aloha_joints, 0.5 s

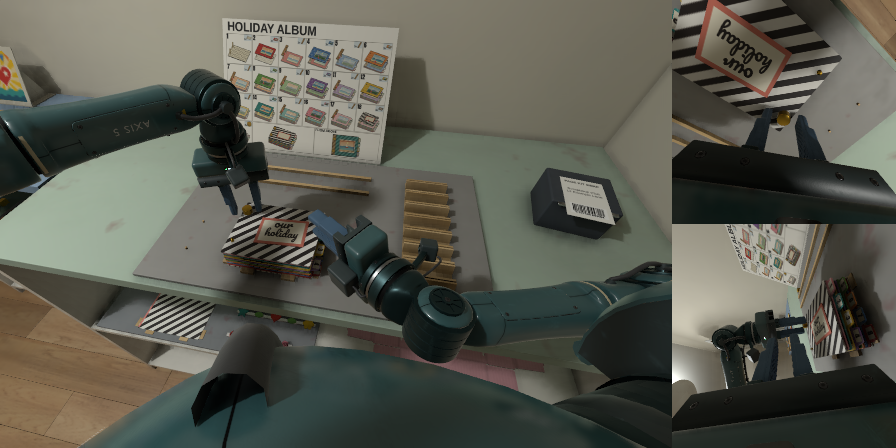R joints 30 49 -75 144 145 63 -22, 390 -68 140, 90 41 -13, -7 -16 -98, 18. L joints 89 15 -96 73 -89 84 -125, 532 49 72, 0 0 -100, 5 100 0, 34. Torso joints 344. Base. Head -14 49. Camera 105 -19 469, 64 -16 -75, -25 -97 0
[1.552, 0.264, -1.670, 1.269, -1.559, 1.465, -2.183, 0.31, 0.523, 0.851, -1.304, 2.509, 2.536, 1.095, -0.377, 0.17, 0.344, 0.000, 0.000, 0.000, -0.248, 0.849]

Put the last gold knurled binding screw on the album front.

[1.607, 0.308, -1.639, 1.256, -1.522, 1.526, -2.242, 0.31, 0.523, 0.850, -1.304, 2.509, 2.536, 1.095, -0.377, 0.17, 0.344, 0.000, 0.000, 0.000, -0.246, 0.847]
